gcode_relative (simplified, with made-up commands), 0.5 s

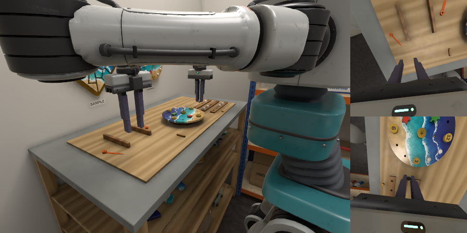R 515 -226 87, 0 0 -100, 99 15 0, 14. L 420 284 121, 0 0 -100, -2 -100 0, 37. Base. Camera -15 566 334, 63 -69 -35, -75 -67 -2

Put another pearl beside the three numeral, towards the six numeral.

T1 G91 G1 X-30.2 Y61.7 Z-17.0 A0.0 B0.0 C0.0 S0.0
